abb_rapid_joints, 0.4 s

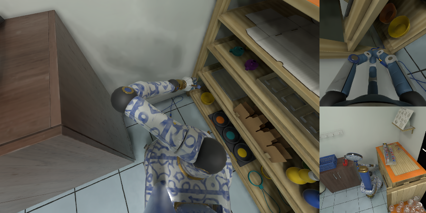R joints -65 79 -59 118 -104 0 19, 562 -57 303, 53 -65 -54, -34 42 -84, 0, tips 0 -5 148, 5 4 149, -6 4 149. Torso joints 11. Base. Head 3 63. Camera 3 154 1015, 45 2 -89, 5 -100 0
MoveAbsJ [-65.5,79.0,-58.8,117.7,-104.0,-0.3,18.6], vmax, fine, tool0;
g_MoveTo 0.0;
Set_thumb [0.0,-5.0,147.6];
Set_index [5.1,4.3,148.7];
Set_middle [-6.3,4.0,148.6];
Set_torso [10.7];
Set_base [0.0,0.0,0.0];
Set_head [2.9,62.9];

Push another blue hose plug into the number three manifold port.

MoveAbsJ [-70.2,83.9,-73.4,115.5,-110.0,-22.0,26.7], vmax, fine, tool0;
g_MoveTo 15.0;
Set_thumb [0.0,11.1,138.0];
Set_index [-16.0,-8.8,132.9];
Set_middle [14.8,-8.1,133.7];
Set_head [2.8,62.9];
